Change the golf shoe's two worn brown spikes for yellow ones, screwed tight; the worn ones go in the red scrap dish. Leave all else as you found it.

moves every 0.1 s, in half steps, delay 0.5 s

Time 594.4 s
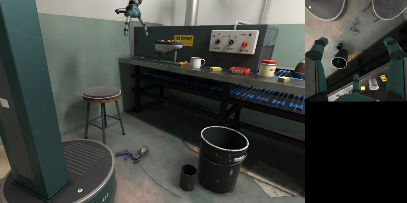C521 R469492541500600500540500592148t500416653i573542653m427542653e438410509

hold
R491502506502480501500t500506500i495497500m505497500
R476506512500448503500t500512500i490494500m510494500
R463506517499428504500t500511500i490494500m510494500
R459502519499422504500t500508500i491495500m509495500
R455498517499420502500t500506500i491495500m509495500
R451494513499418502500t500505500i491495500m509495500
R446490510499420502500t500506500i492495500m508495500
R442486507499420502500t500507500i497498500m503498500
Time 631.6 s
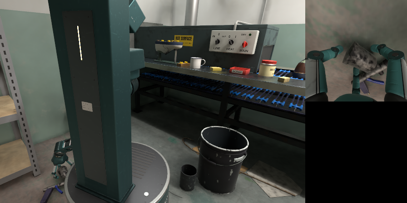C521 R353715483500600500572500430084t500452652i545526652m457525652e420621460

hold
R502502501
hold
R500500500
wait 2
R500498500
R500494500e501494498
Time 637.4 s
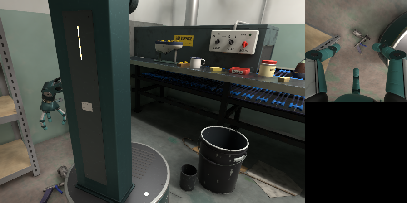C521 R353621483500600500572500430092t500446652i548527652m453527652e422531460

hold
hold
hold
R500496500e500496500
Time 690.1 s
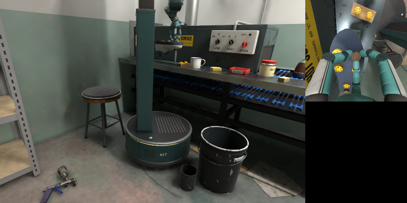C521 R547502648500600499412500452023t500481652i517510651m483510651e535444574

R502496501500486500500
R500492500
R500488500
R498488499
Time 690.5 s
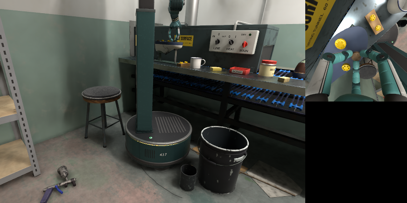C521 R547501648500600499454500411023t500481652i517510652m483510651e536444567

R500488500
hold
hold
hold
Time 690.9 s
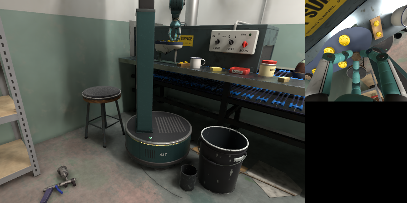C521 R547500648500600500471500404023t500481652i517510652m483510651e536444566

hold
R505482494500504500500
R513464485500508503500
R529460467500518503500
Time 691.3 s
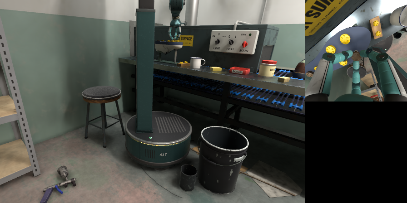C521 R547498648500600500471500404023t500481652i517510652m483510651e536444566

R546468447500528503500
R562474429500538503500
R573480417500544503500
R578486411502546501500
R583488407501546498500
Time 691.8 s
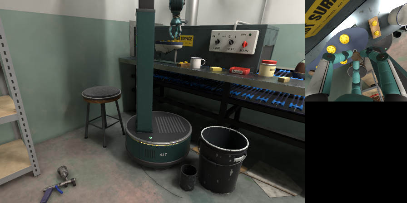C521 R548495647500600500469500405023t500481652i517510652m483510651e536444565

R585490409501546496500
R587492410501546496500
R588496408501548496500
R589500409501548496500
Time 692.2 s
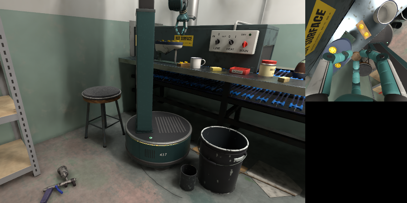C521 R559489635497600501449500414023t500481652i517510652m483510651e534444556

R590504412502548494500
R591508410504546495500
R591512410505544494500
R593514412508544493500
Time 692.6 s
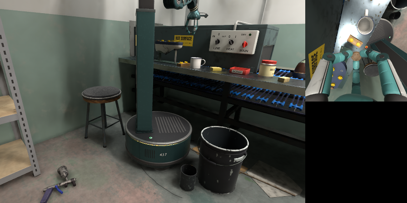C521 R579486613499600504420501440023t500481652i517510652m483510651e526443549

R593518414509542492500
R595520416509542492500
R596522417512540491500
R597524420514538491500
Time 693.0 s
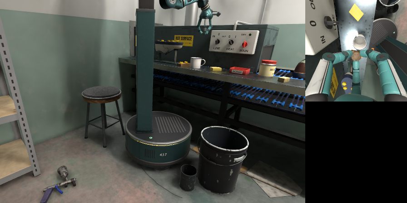C521 R597486594503600507404504471023t500481652i517510652m483510651e522443554

R593526427517536490500
R591526438517534490500
R582526453516526492500
R573524469514518495500
